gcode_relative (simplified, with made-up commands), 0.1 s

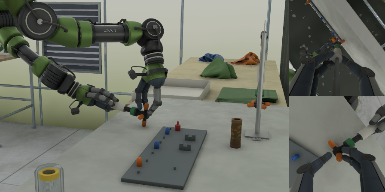R 541 -57 65, -17 17 -97, -44 86 23, 24, tips 0 -21 145, 12 21 147, -12 20 147. L 435 18 61, 83 -54 -13, 29 62 -73, 10, tips 0 17 145, 12 -14 145, -12 -6 145. Base. Camera 454 -1258 380, 6 97 -22, 100 -6 1

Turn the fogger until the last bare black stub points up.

T1 G91 G1 X1.5 Y-1.2 Z7.3 A0.0 B0.0 C0.0 S22.7
T2 G91 G1 X0.0 Y0.0 Z0.0 A0.0 B0.0 C0.0 S0.4
